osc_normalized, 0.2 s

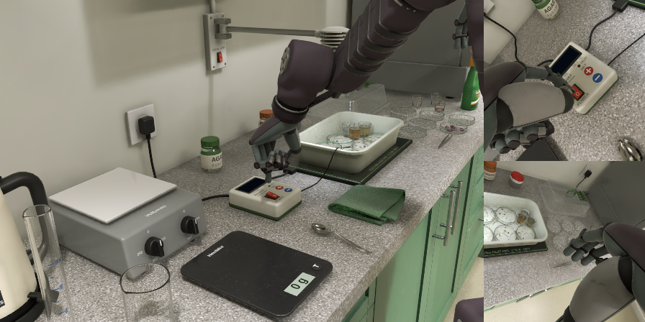R 564 -9 319, 0 0 -100, 100 0 0, 114, tips 15 -24 137, 21 109 141, 4 109 141, -13 110 136, -28 111 118. L 450 427 101, -18 -11 -98, -84 -50 21, 0, tips 36 -91 105, 30 -118 139, 5 -30 73, -9 -28 65, -22 -28 65. Camera -390 622 499, 92 -12 -37, -14 -99 -4

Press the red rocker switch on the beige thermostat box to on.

[0.000, 0.000, 0.000, 0.000, 0.000, 0.000, -1.00, 0.000, 0.000, 0.000, 0.000, 0.000, 0.000, 0.000, 0.000, 0.000, 0.000, 0.000, 0.000, 0.000, 0.000, 0.000, -0.001, 0.003, -0.003, 0.000, 0.000, 0.000, 1.00, 0.003, 0.013, 0.011, 0.000, 0.000, 0.000, -0.001, -0.011, -0.032, 0.000, -0.003, -0.009, 0.003, -0.006, -0.014]
